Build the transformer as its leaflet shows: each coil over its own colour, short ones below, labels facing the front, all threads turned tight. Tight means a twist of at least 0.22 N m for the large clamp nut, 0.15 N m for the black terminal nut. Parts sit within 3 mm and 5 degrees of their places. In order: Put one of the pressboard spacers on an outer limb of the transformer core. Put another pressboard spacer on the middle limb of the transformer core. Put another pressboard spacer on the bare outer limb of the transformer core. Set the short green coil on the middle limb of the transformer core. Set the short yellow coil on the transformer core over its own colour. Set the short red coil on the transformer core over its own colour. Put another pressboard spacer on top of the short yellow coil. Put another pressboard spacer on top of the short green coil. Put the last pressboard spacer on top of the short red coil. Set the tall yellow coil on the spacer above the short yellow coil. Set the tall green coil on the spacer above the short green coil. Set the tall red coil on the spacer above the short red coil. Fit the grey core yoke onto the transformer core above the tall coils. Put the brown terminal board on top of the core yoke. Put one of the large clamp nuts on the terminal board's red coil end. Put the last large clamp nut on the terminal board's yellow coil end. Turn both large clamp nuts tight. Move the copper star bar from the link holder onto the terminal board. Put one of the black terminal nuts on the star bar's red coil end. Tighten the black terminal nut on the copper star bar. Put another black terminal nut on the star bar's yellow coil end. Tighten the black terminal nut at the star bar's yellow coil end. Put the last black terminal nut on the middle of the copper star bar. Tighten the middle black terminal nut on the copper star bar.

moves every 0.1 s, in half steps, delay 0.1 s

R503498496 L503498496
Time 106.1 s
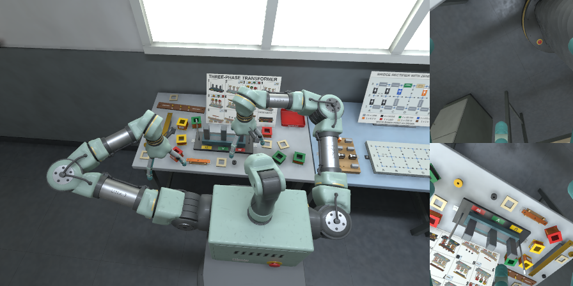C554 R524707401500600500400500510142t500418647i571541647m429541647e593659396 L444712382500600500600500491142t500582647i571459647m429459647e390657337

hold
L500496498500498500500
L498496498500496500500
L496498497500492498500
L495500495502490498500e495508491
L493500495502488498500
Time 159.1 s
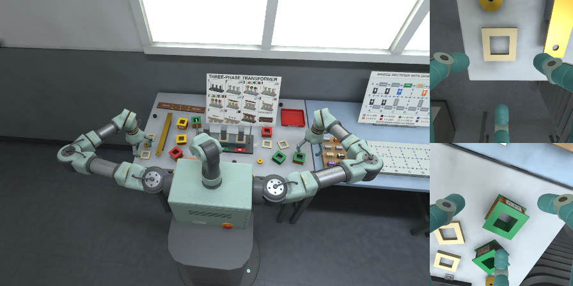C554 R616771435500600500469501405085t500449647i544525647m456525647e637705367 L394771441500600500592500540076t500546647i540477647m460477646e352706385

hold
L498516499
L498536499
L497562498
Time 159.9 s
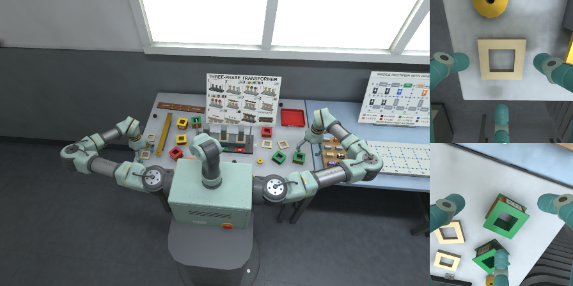C554 R616770435500600500469501405085t500449647i544525647m456525647e637705367 L394786442500600500591500541076t500546647i540477647m460477646e353708387

L501528498t500496500i496502500m504502500
Lt500488500i489506500m511506500
L499506497t500488500
Lt500488500i490506500m510506500
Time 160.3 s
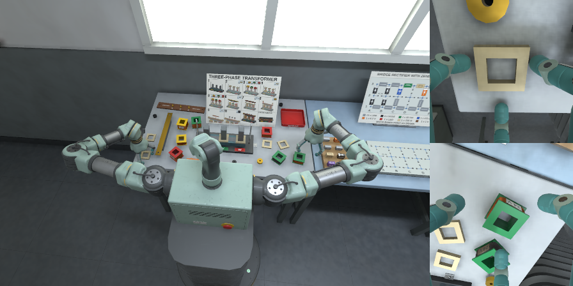C554 R616770435500600501469501405085t500449647i544525647m456525647e637705367 L394790442500600500591500541066t500539647i536479647m464480647e353709388

Lt500499500i499501500m507504500
Lt500496499i496504499m501500500
Lm500500499
Lt500494499i493506499m501500500
Li494507499m502500500
Lt500495499m502501500
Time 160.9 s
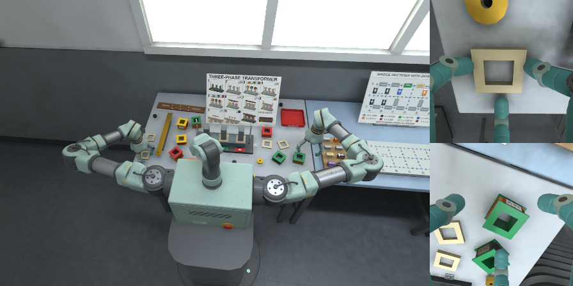C554 R616771435500600501469501405085t500449647i544525647m456525647e637705367 L394790442500600501591500540056t500535647i534478646m472484646e354709388

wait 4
L499496495
L499484495
L499462497
L501436498
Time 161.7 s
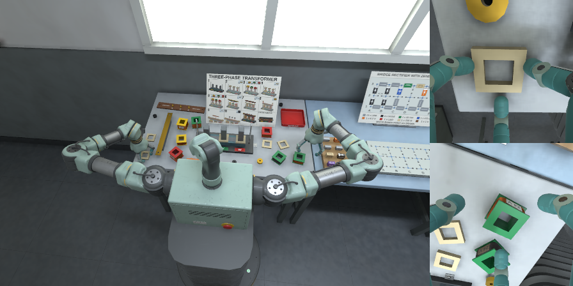C554 R616771435500600500469501405085t500449647i544525647m456525647e637705367 L394789442500600500591500541055t500535647i534479647m473484646e353709388

L508404502
L515380506e505470507
L527366518e511456525
L540366526
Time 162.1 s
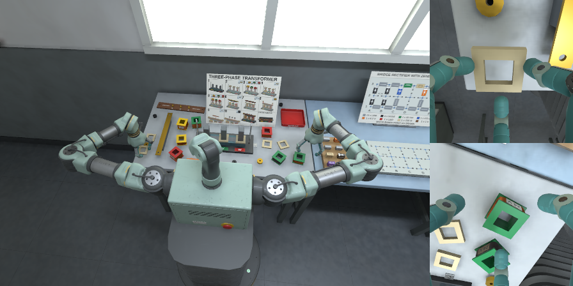C554 R616770435500600501469501405085t500449647i544525647m456525647e637705367 L395774443500600500591499541055t500535647i534479647m473484646e353706386

L560378540
L578392552
L596418565
L608444572
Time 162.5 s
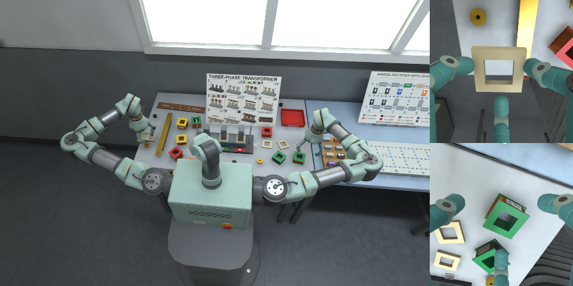C554 R616770435500600501469501405085t500449647i544525647m456525647e637705367 L405751450500600500591500541055t500535647i534479647m473484646e358696397

L617472577
L620488579
L623492574
L626488566503500499500
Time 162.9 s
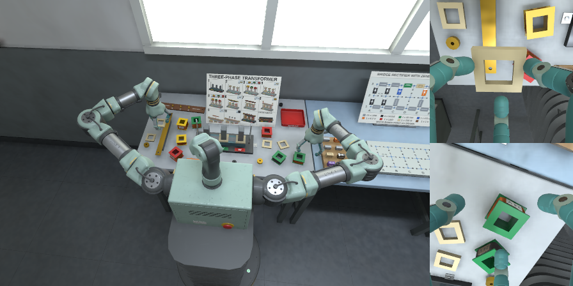C554 R616771435500600500469501405085t500449647i544525647m456525647e637705367 L426744464500600499591500541055t500535647i534479647m473484646e374687417

L631480553
L633468538
L632450512
L624438486
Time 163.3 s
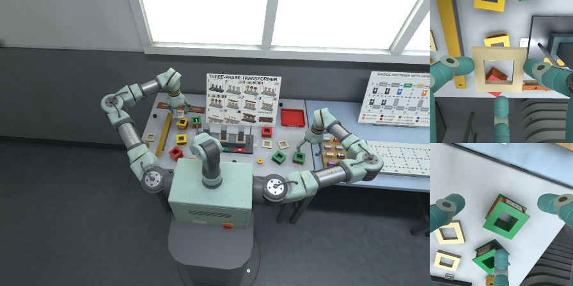C554 R616771435500600500469501405085t500449647i544525647m456525647e637705367 L451741475500600500591500541055t500535647i534479647m473484646e394683433

L612434463
L597446448
L580482447
L562526453
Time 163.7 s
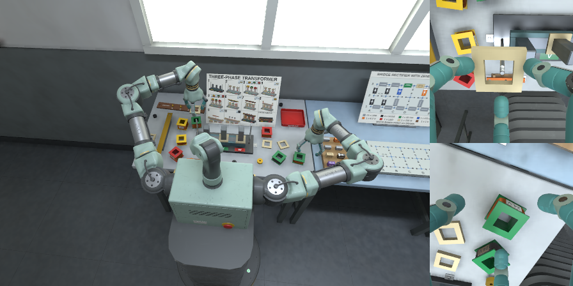C554 R617771435500600501469501405085t500449647i544525647m456525647e637705367 L473730471500600501591500541055t500535647i534479647m473484646e410676438

L545574466
L527604477
L514604487
L504582493
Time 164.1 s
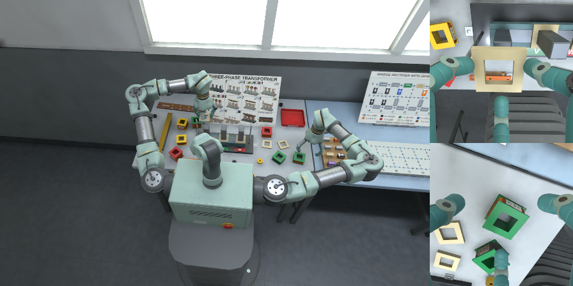C554 R616771435500600501469501405085t500449647i544525647m456525647e637705367 L483741464500600501591500541055t500535647i534479647m473484646e415682442

L500546496
hold
hold
hold
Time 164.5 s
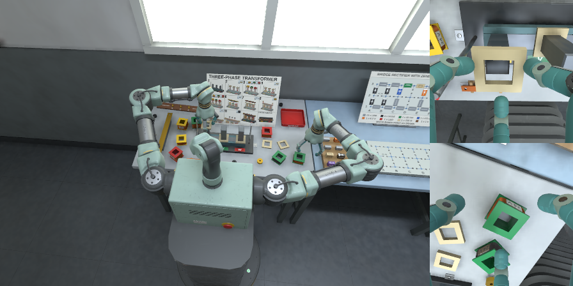C554 R616771435500600500469501405085t500449647i544525647m456525647e637705367 L484752463500600501591500541055t500535647i534479647m473484646e416689444

L496500500
L494504499497500501500
L494508499495500501500
L495512497
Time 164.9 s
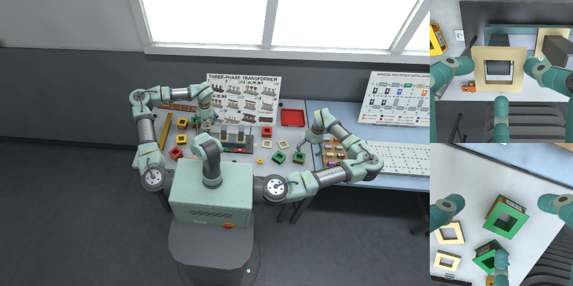C554 R616771435500600501469501405085t500449647i544525647m456525647e637705367 L483753463500600500591500541055t500535647i534479647m473484646e415690444

L497516498
L498522496
L497536498
L497550498
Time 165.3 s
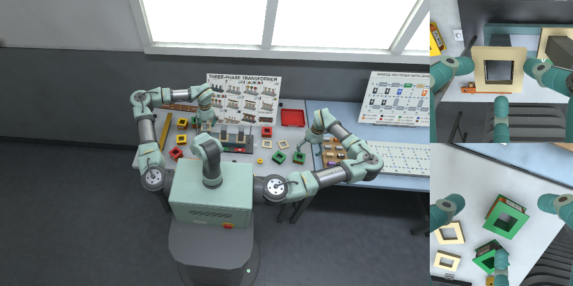C554 R616771435500600501469501405085t500449647i544525647m456525647e637705367 L483757463499600498591501541055t500535647i534479647m473484646e416692445

L498566499
L498574499
L499572497
L498562499
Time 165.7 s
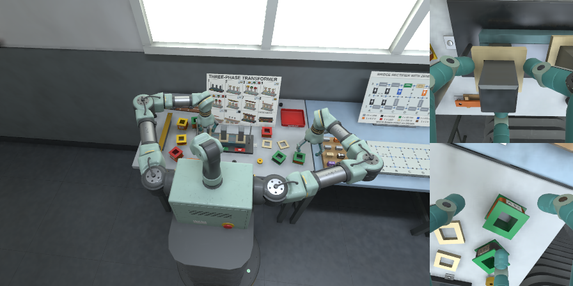C554 R616771435500600501469501405085t500449647i544525647m456525647e637705367 L483769463499600498591502540055t500535647i534479647m473484646e416699446

L498548496
L497532498t500496499i496505499
L498516496t500499500i498502500
L498504499t500501500i501500500m499500500
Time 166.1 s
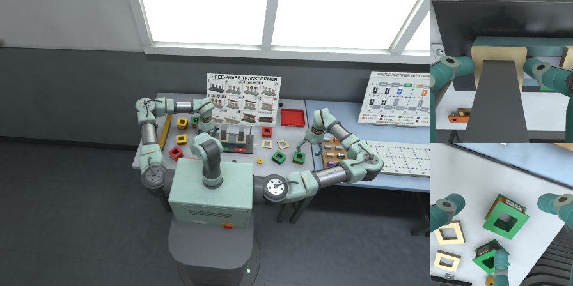C554 R616771435500600501469501405085t500449647i544525647m456525647e637705367 L483778463499600498591502540055t500535647i534479647m473484646e416705447

Lt500502500i502499500m498499500
Lt500504500i503499500m496498500
Lt500504500i504498500m496497500
Lt500507500i506498500m491495501
Li503499500
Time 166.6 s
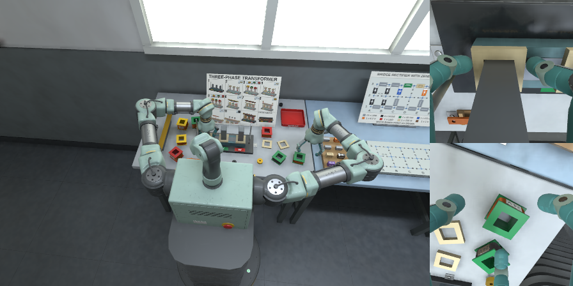C554 R616771435500600501469501405085t500449647i544525647m456525647e637705367 L483779463499600498591501541062t500539647i537477647m470483646e416706447

Li499501499
Li498502500m497498500
hold
hold
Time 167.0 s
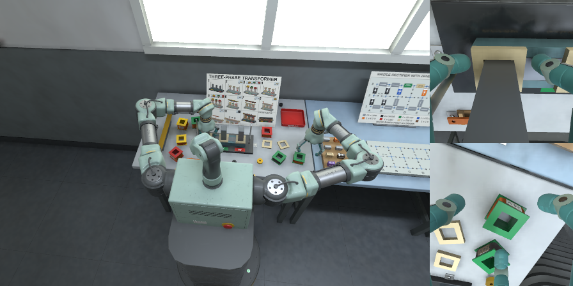C554 R616771435500600501469501405085t500449647i544525647m456525647e637705367 L483778463499600498591501541072t500544647i538478647m462478647e416706447

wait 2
R481500489500488500500t500496500i504502500m496502500e498494503 L498470499
R464508482500472500500 L497440501t500504500i503498500m497498500
R454528480500448500500i503502500 L495398509t500507500i506496500m494497500
R456546484500432500500 L488376516500498500500
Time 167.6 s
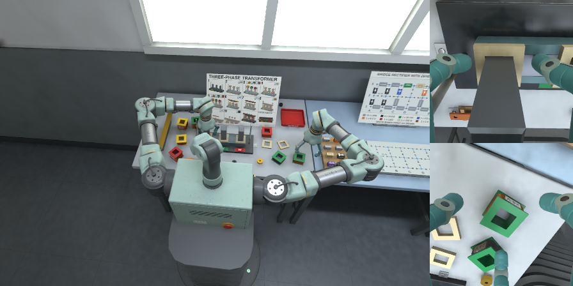C554 R614771433500600500476500403091t500446647i547527647m454526647e637704366 L483774464499600498591501541073t500545647i538478647m461478647e416703447

R468560491500434500500m499501500 L480380530500492500500
R484562495500450500500 L469406537500482500500
R494552499500472500500 L440450532500470500500
R499538497t500504500i497498500m503498500 L410490519500460500500
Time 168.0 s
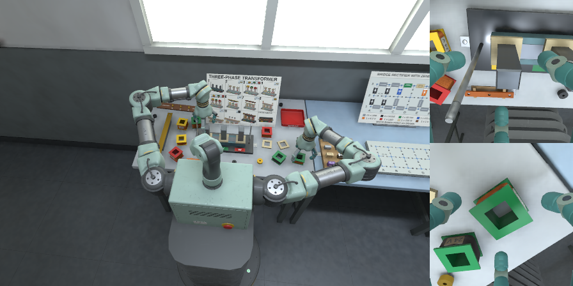C554 R608782432500600500515500401093t500445647i547527647m452527647e636707369 L480753469499600498589501545085t500551647i544474647m456475647e414690444

R499520497500498500500t500512500i490494500m510494500 L386524501502448501500
Ri490494500 L379544490502440501500
R497498498t500511500i490494500m510494500 L380562483503438499500
Rt500512500i490494500m511494500 L390572482503442499500
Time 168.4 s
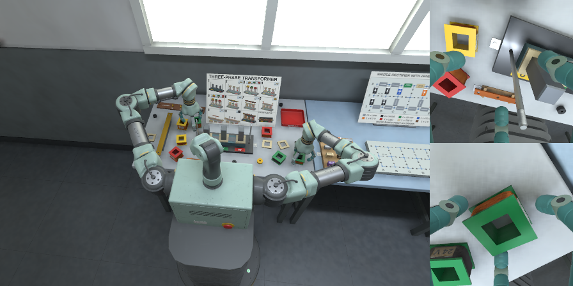C554 R608787431500600500520500402076t500455647i540523647m460523647e636709369 L462755471500600499571501570085t500551647i544474647m456475647e399693438

Rt500512500i489494500m511494500 L417572487502456501500
Rt500500499i489494500m500500499 L448562490502472501500
Rt500504498i497498499m505495498 L475540495
Rt500509497i492495496m512491496 L491516495500496500500
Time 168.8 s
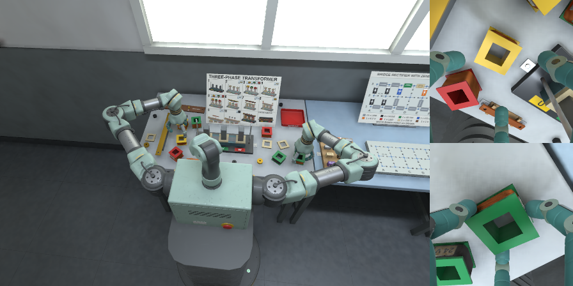C554 R608787431500600500520500402061t500461648i532518648m465522648e636709369 L445769469500600500547500588085t500551647i544474647m456475647e385702431

Rt500516496i487493494m519488494 L499502497
Rm519488494
hold
Rm518487494
hold
Rm517486494
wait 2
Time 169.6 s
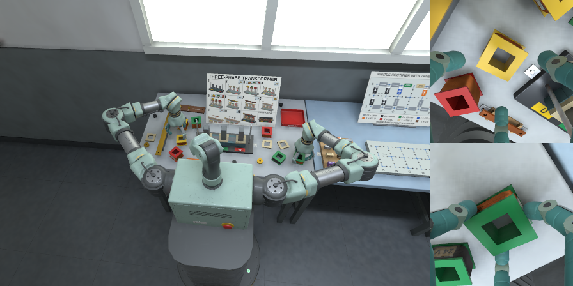C554 R608787432500600500520500402059t500462646i530517646m465521646e636709369 L444771468500600500545500589085t500551647i544474647m456475647e385703431

hold
R498478499
R494458499500502500500
R473430498500512500500
R448414498500522500500
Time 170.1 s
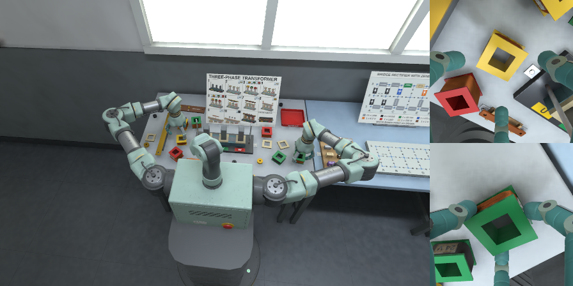C554 R608784432500600500519500402059t500462646i529517646m465521646e636708369 L444771468500600500545500589085t500551647i544474647m456475647e385703431

R415412504500534500500
R391422508500540500500e474466568
R375436513498544499500m517485494
R369444514498546499500
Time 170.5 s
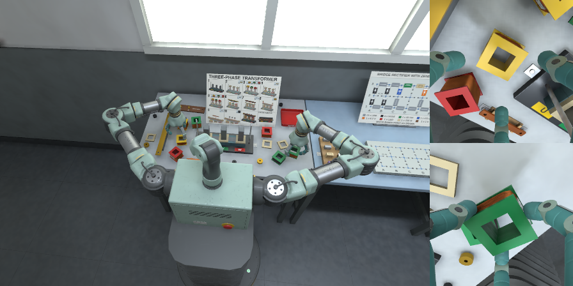C554 R594770432500600500500500400059t500462646i529517646m465521646e634703374 L444771468500600500545500589085t500551647i544474647m456475647e385703431

R366448515500548500500
R367450513502548501500
R367452510502548501500
R368454509499548502500m516485494
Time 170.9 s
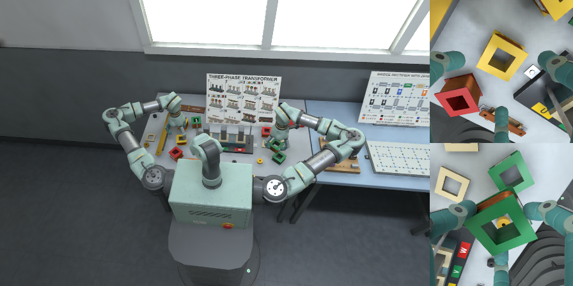C554 R570760435501600500471501404059t500462646i529517646m465520646e625698392 L444771468500600500545500589085t500551647i544474647m456475647e385703431

R367454510499548502500
R367454513500548500500
R370456521502550501500
R372460532502550501500
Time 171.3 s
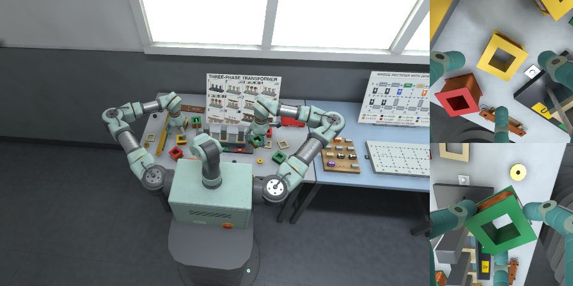C554 R545752438501600500443501418059t500462646i529517646m465520646e610695411 L444771468500600500545500589085t500551647i544474647m456475647e385703431

R379466552501548503500
R386476573501546503500i489494497
R397486586501544503500
R408498587501542503500
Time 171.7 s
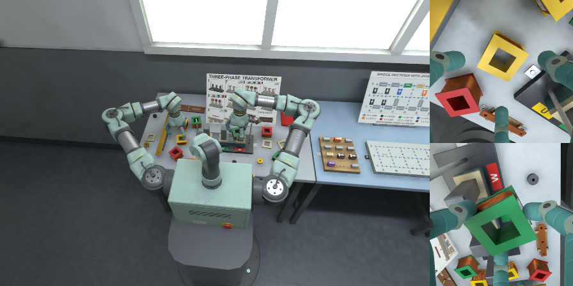C554 R522747447500600500420500439059t500462646i529517646m465520646e588692426 L444771468500600500545500589085t500551647i544474647m456475647e385703431

R428510572500534500500 L501496498
R451518552500526500500
R477514528i490493497
R496506511502506501500
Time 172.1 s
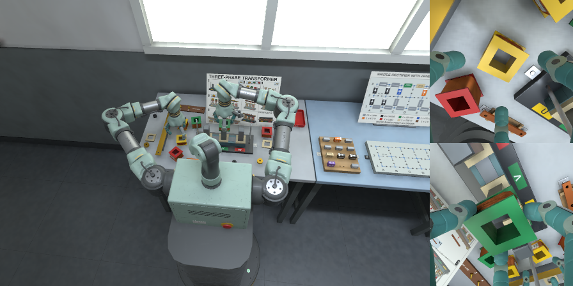C554 R507748461500600499409500459059t500462646i529517646m465520646e571694433 L444771469500600500545500589085t500551647i544474647m456475647e385703431

R503498499
hold
R502496497502500501500
hold
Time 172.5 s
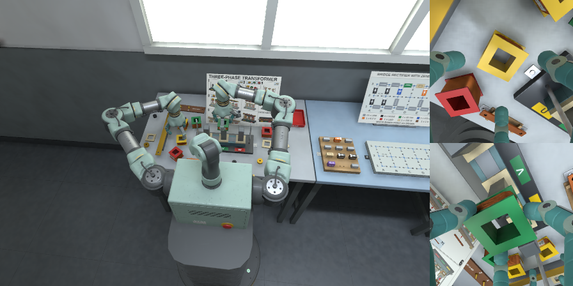C554 R506749463500600499408500462059t500462646i529517646m465520646e569695433 L444771468500600500545500589085t500551647i544474647m456475647e385703431

Rt499515496i491494497
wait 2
R503496495
R505496496
hold
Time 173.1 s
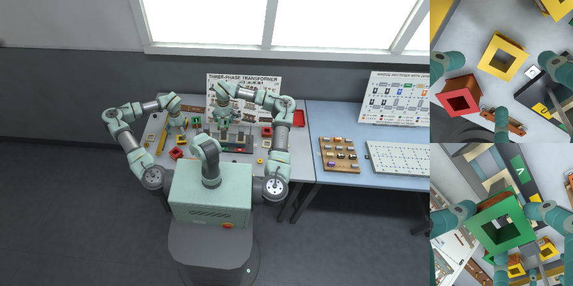C554 R506750463500600500408500462059t500462646i529517646m465520646e570695433 L444771468500600500545500589085t500551647i544474647m456475647e384703431

hold
hold
R502498497501500498500
R503502495501498498500
R503506495
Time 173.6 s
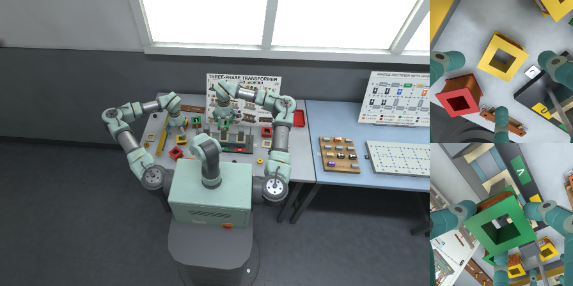C554 R506750463500600500408500462059t500462646i529517646m465520646e570695433 L444771468500600500545500589085t500551647i544474647m456475647e384703431

R503510495501496498500
R502514497
R502518497
R502530497
